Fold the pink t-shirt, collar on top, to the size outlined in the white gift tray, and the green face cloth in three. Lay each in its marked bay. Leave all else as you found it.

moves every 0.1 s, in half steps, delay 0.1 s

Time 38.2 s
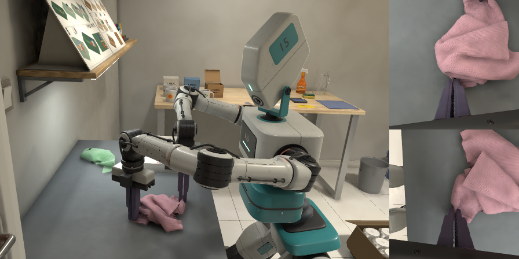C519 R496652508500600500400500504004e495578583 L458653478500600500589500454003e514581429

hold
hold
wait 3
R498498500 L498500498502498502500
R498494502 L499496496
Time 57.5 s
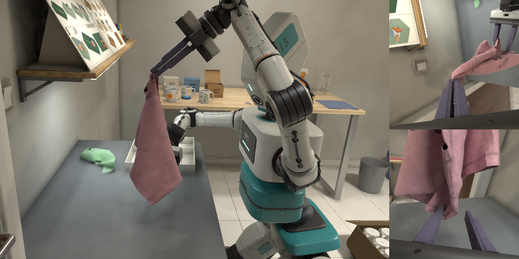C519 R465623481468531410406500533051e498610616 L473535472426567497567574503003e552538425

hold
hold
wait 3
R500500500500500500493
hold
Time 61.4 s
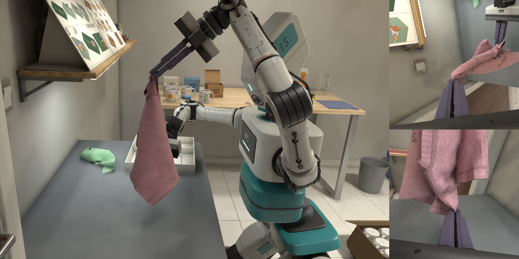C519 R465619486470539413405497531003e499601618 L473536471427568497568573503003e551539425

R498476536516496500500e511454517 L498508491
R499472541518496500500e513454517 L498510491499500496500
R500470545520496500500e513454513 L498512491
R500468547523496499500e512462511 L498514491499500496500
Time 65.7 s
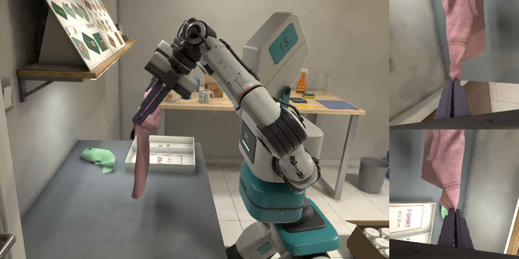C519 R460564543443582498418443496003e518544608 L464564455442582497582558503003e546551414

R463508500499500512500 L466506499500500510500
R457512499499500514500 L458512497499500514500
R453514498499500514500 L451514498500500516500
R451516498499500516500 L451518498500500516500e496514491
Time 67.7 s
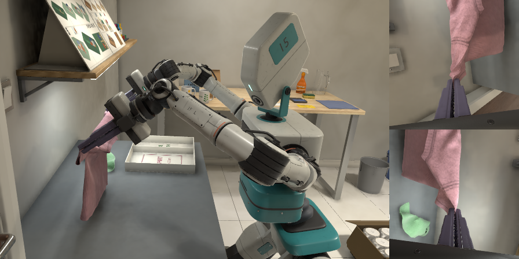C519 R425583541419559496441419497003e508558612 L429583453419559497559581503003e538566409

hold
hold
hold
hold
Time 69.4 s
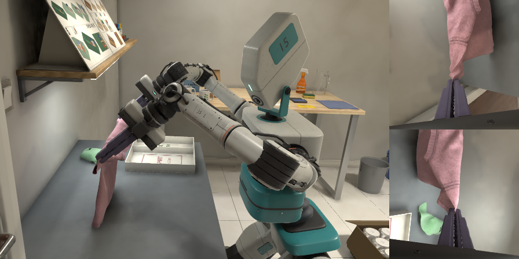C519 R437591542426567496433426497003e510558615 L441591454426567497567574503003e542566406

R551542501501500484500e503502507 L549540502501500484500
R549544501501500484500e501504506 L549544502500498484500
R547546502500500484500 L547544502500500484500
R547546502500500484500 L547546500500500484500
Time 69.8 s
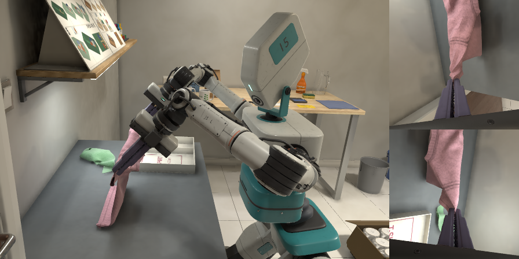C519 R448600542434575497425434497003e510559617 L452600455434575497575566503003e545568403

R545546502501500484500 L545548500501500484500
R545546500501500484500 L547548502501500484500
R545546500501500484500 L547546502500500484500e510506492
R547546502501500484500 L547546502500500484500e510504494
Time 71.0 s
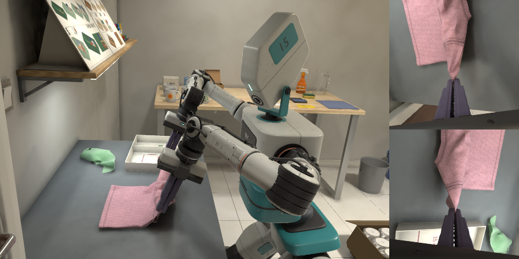C519 R479630544464593499407464496003e508566620 L482630456464593499593536504003e551575397

R541538501501500486500 L541538501499500485500
R533532501501500488500 L533532501501500488500
R525524499500500490500 L524524501500500490500
R516516501499500494500 L516514501
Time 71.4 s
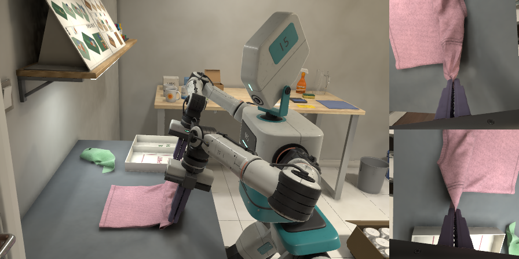C519 R487637544474596499404474496003e506569620 L491638456474596499596526504003e552578396

R510510502 L510508500501500496500
R504504501500500498500 L506504499
hold
R500500500
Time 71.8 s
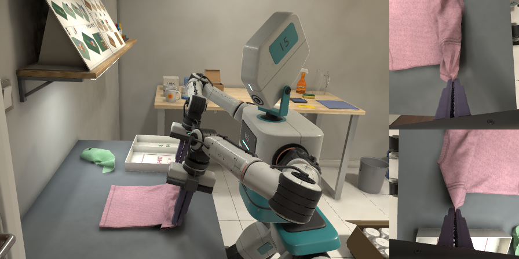C519 R489639544476597499403476496003e506570620 L493639456476597499597524505003e552579396

hold
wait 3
R504500499 L502502498
R511502496500500498500 L507502497500500498500
R520502494499500496500 L516502493499500494500
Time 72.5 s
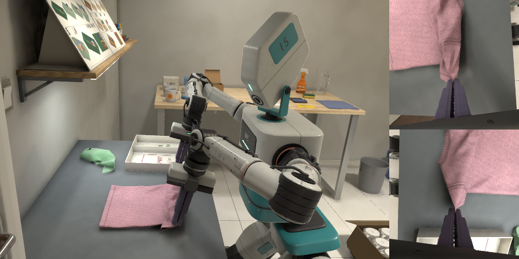C519 R489639544476597499403476496003e506570620 L493640456476597499597524504003e552579396

R526504493500500492500 L523504491500500492500
R528504494500500492500 L525504489500500492500
R528504492500500492500 L527504488500500492500
R530504492500500492500 L525504487500500492500
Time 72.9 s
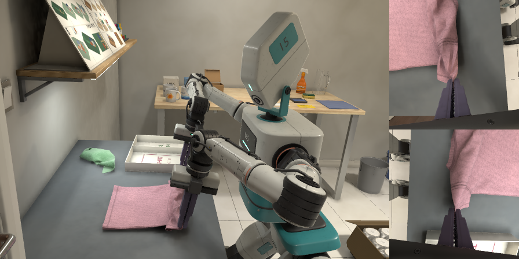C519 R495640543481598499402481496003e505570619 L498640454481598499598519504003e554580395

R528504492502500492500 L523504491499500494500
R522504495501500494500 L518504494499500494500
R513504497 L511502494
R507502497498500498500
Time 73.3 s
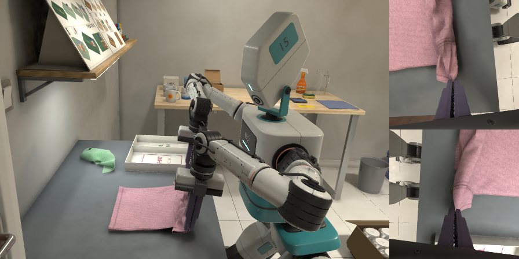C519 R500641541485599500401485496003e504570617 L502641452486599499599514504003e557581393

R502500498 L502500498
hold
hold
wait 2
R498498500500498500500 L498498502502502498500
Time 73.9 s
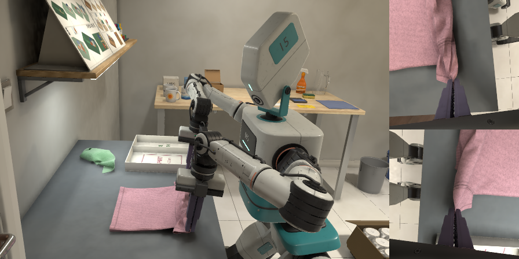C519 R501641541486599499401486496003e504570617 L503641452486599499599514504003e557582393

R498496500497494497500 L498498502505504497500
R497494497493490496500e508504518 L497496503507508497500
R495494495489488495500 L495492505511512496500
R493492494487486493500 L493490505513516495500e509500498
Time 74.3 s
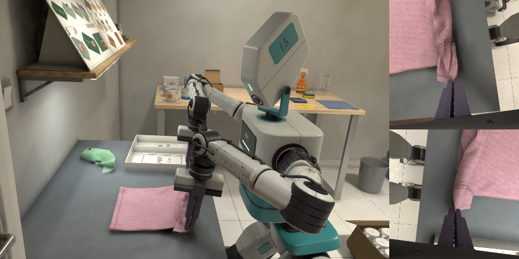C519 R500640541488599495401488491003e505571619 L502640453488599504599512500003e558582393

R491490494487484493500 L491492504514518493500
R491490494487482493500 L490490506513518495500
R491490494487482493500 L492490507513516495500
R493492494487484493500 L493492505513516495500
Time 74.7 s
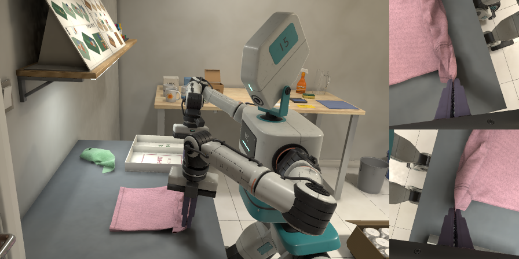C519 R498638539495599484402492480003e506575624 L500638454493599515599509489003e559583392

R493492494487486495500 L493492505511514494500
R495494495491490496500 L495494503509510496500
R498496498495494497500 L497496503505506497500
hold
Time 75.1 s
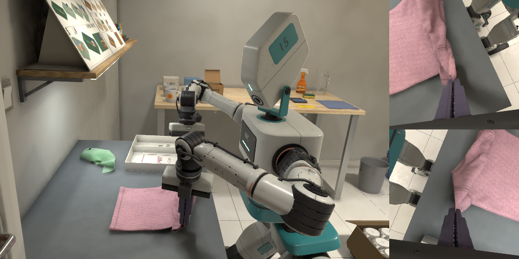C519 R497637538501597476404494471003e507579628 L499637454498597524598506480003e558583392

hold
hold
hold
hold
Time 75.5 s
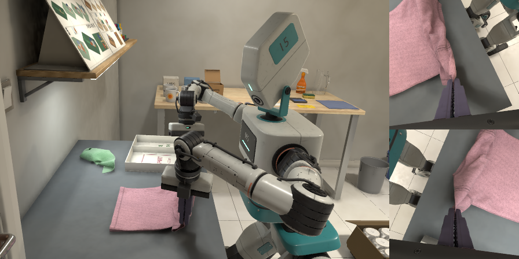C519 R497636538501597476405494471003e508579629 L499637455499597524598506480003e558583393

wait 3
R500504500 L500504500
R500508500502498500500 L498508500498502500500
R500516500506498499500 L498516498496502501500
R500522500508500500500 L497522497494500501500
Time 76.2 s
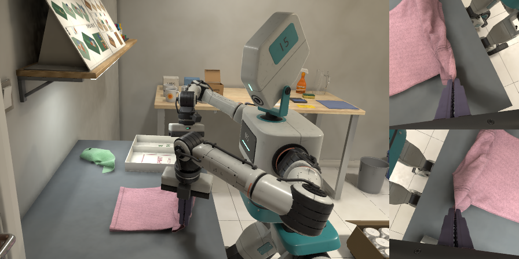C519 R497637538501597476405494470003e507580628 L499638455499597523598506479003e557583393

R500526500508500500500 L497526497492500500500
R500528500508500502500 L496528499492500500500
R500530502508500502500 L497530497490500500500
R502528502510500500500 L495528495490500500500
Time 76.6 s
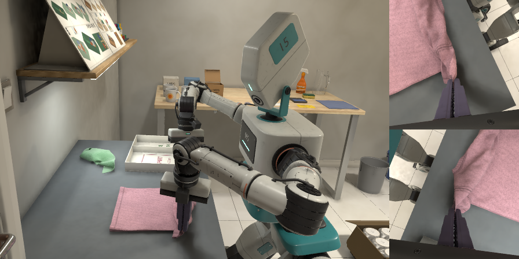C519 R497643538501598482405495470003e505580625 L498643454499598518598505479003e555584393

R502526502510500500500e490494479 L495526495490500500500
R503524503510500500500 L497524495492500500500
R503516503 L499516496494500501500e493494505
R502510502504500501500 L498510498496500499500
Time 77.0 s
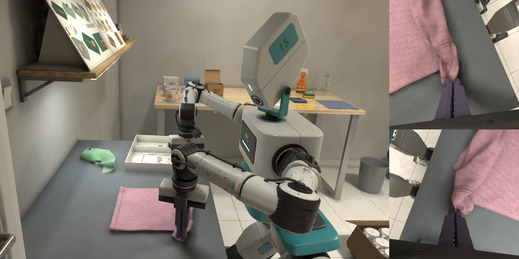C519 R497649539500599489405497470003e503580621 L497649453499599511598503479003e552584394

hold
R500502500
hold
hold
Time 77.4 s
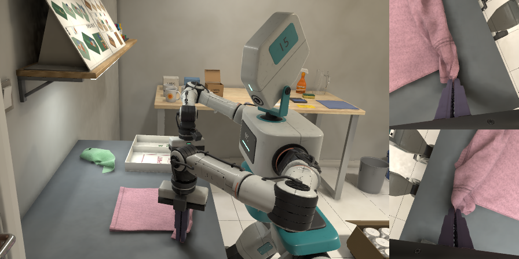C519 R498650539500600491405497470003e502580620 L497650453500600509598502479003e552583395

R500500500500500498540 L500500500500500500540
R500500500500500498540 L500500500500500500540
R500500500500500500540 L500500500500500500540
R500500500500500500537 L500500500500500500540
L500500500500500500526
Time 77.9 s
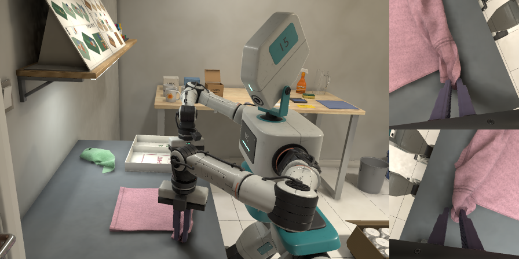C519 R498650539500600491405498470035e502580620 L497650453500600509598502479024e552583395

hold
hold
hold
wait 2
R500492500498500500510 L500492500500500500510
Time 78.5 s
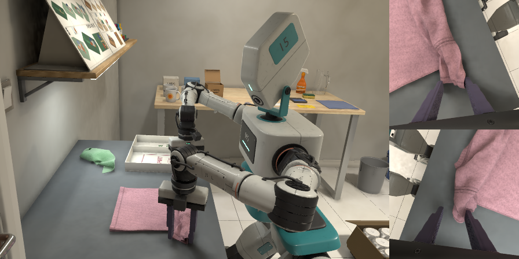C519 R498650539501600491405498470050e502580620 L497650453500600509598502479050e552583395

R500482500496502499500 L500482500502498500500
R500466500494504501500 L502466500506496499500
R500452500494506501500 L502452500508494500500
R502446500492508498500 L504444501510492500500
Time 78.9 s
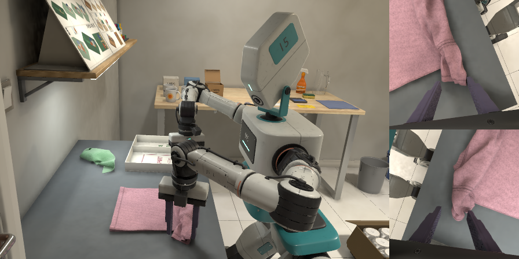C519 R498645539500599488404497472060e503579622 L497645453499599512598503481060e553583394

R502444500488510497500 L507444504511492498500
R504444501486510497500 L510446508513490497500
R505448503488510497500 L512450513513490499500
R503462503492508498500e517488518 L510462510509492498500
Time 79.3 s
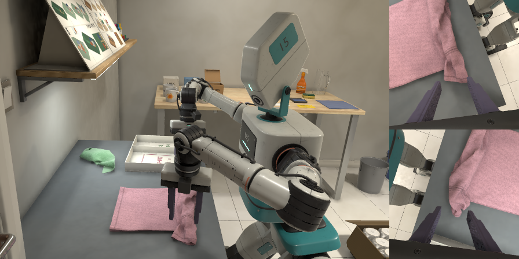C519 R498633539501598479402497479060e507577627 L499633454499598521599503488060e556582394

R502476500494504499500e512490511 L507476508506496499500
R502490500
L502498500
hold
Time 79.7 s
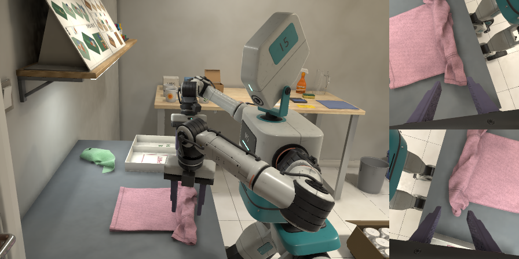C519 R499628540501597476402497482060e510575629 L500628455498597524599504491060e558581393

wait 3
R497500497500500500490 L496500501500500500490
R495500497 L494500501498498500500e495488505
R488500497502502500500 L487500501
R482502496504502501500 L483500504498498502500
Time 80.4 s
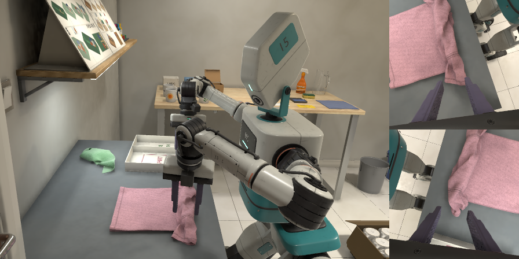C519 R498628539501597476402497482060e509575629 L499628455499597523600503491050e557580394

R475502491503502503500 L476502505496498501500
R470500489505502503500 L470500506494498501500
R464500488506502501500 L466500507493498503500
R458502487507502504500 L459502507493496503500
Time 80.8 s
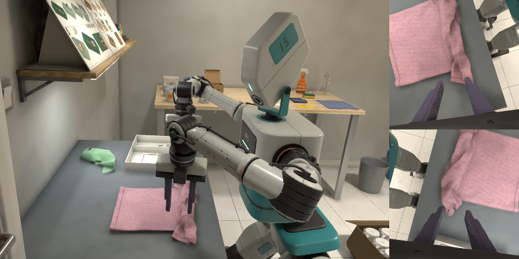C519 R492628537499598480401496483050e507574625 L493628457498598520600504493050e553578396

R452504485507502504500 L455504509493496503500
R449504483507502504500 L451504510491496502500
R447506482509504504500e483488455 L446504511489496504500e460478532
R445506482511504505500e484486451 L446506511489494504500e462478535
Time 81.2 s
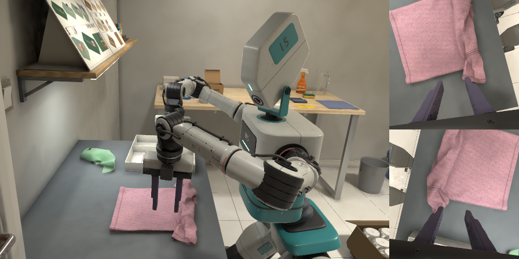C519 R482629534497599486401495485050e503573617 L483629458496599514600505495050e544575401

R445504482511504505500e484492451 L447506509491494504500e462484533
R445506482509504504500e484496451 L447508509491494504500e462488535
R444508484509504506500 L449508509489496504500
R446508484509502506500 L449508509489496504500
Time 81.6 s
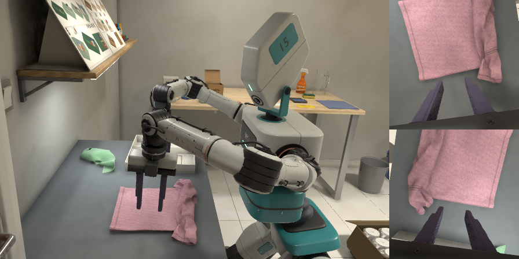C519 R470630530494600494401494487050e499571606 L472631460493600506600507499050e535571408

R447510482507502504500 L449510509491496502500
R445512482506504501500 L449512509494494501500
R443516481504504499500 L446516511497494497500
R441520479501502496500 L444522510499496496500
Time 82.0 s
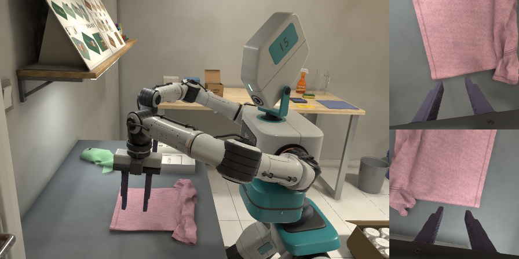C519 R458633526493600499401493489050e497573594 L460633462493600500600507502050e526570417

R441528481499502494500 L445528508501496496500e461512545
R445532482499504494500 L449532509501494496500
R454534484501504496500 L459534507501494496500
R466536488501502496500 L472538504501496496500
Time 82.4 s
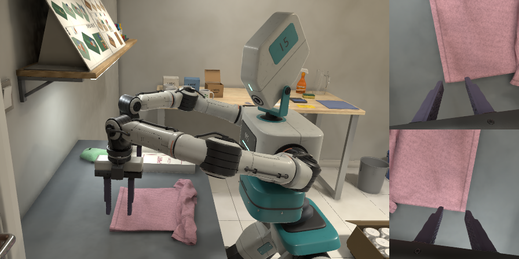C519 R446639521499600500400499491050e494578581 L449639464498600500600502506050e517573427

R479534495 L484536500500498498500
R488534499500502500500 L492534500
R494534499e500512502 L496532501500500500500
R498532498e499506504 L498530500
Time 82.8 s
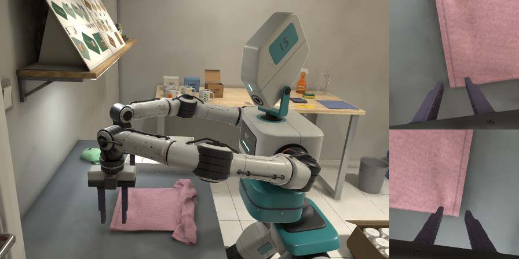C519 R442646521501600501400501493050e494584574 L446647464500600500600500507050e513578431

R500526500e499508506 L498524500
R500522500 L500520500
R498516500 L500514500
R498508500 L500508500
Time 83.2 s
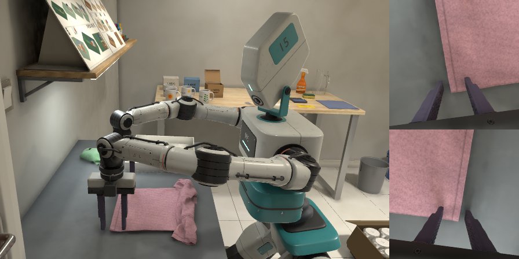C519 R442652520500600500400500493050e494586574 L446652464500600500600500507050e513581431

R500502500
R500502500
hold
hold
R500502500500500500497 L500502500500500500497
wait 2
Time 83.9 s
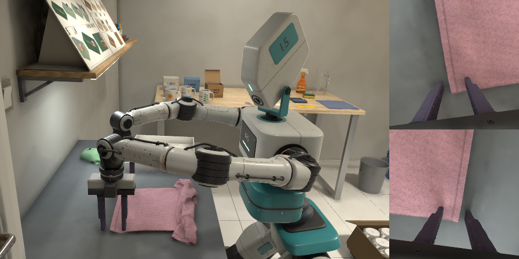C519 R441653520500600500400500493050e493586574 L446653464500600500600500507050e513581431

hold
R498502500500500502497
hold
R498502500500500500497
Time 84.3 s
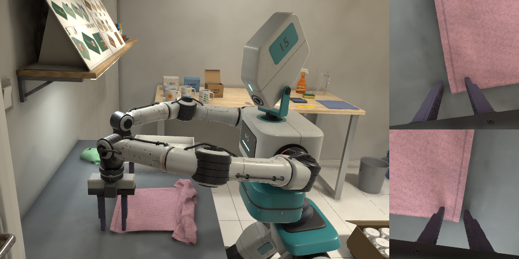C519 R442653520500600500400500493045e493586575 L446653464500600500600500507050e513581431

hold
R498502500500500500497 L498502500500500500497
hold
R498502500500500502497 L498502500500500502497
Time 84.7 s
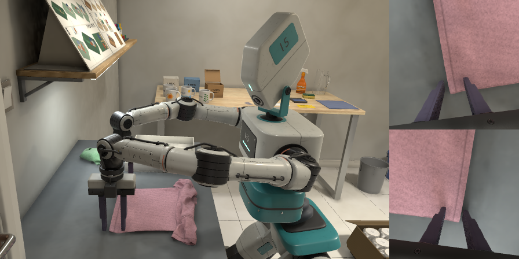C519 R442653520501600500400501493039e493587574 L446653464500600500600500507044e513581431

hold
R498502500500500500497 L498502500500500500497
hold
R498502500500500500497 L498502500500500500497
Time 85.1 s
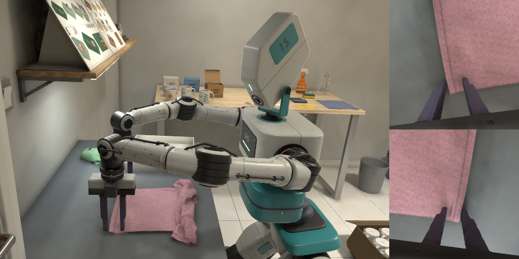C519 R442653520500600500400500492034e493586574 L446653464500600500600500507039e513581431

hold
R498502500500500502497 L498502500500500502497
hold
R498502502500500500497 L498502500500500500497
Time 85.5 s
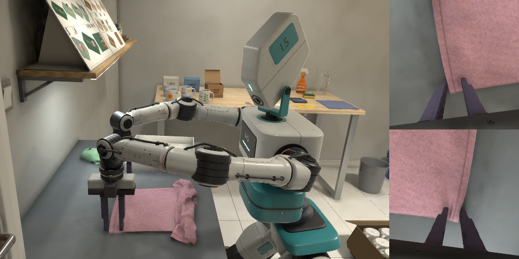C519 R442653520500600500400500492028e493587574 L446653464500600500600500507033e513581431

hold
R498502500500500500497 L498502500500500500497
L498502500
R498502500500500500497 L498502500500500502497
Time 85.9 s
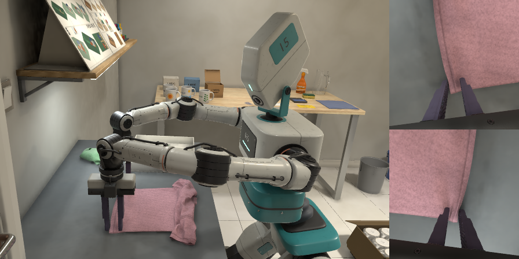C519 R442653520500600500400500492023e493587574 L446653464501600500600499507028e512581431

hold
R500502500500500502497 L498502500500500500497
hold
R498502500500500500497 L500504502500500500497
